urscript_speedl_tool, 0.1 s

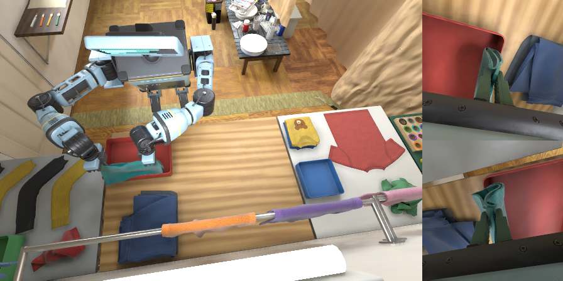R -468 888 286, 2 99 -12, -13 13 98, 12. L -246 891 315, 1 99 -12, 14 -12 -98, 8. Base. Camera 1835, 2 90 43, 100 -2 0

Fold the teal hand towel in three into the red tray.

speedl(in_tool([0.000, 0.069, 0.048, 0.09, 0.01, 0.00]), a=5) # right
rq_move(240) # right
speedl(in_tool([-0.002, -0.068, 0.044, -0.11, -0.01, 0.00]), a=5) # left
rq_move(245) # left
set_base([0.000, 0.000, 0.00])
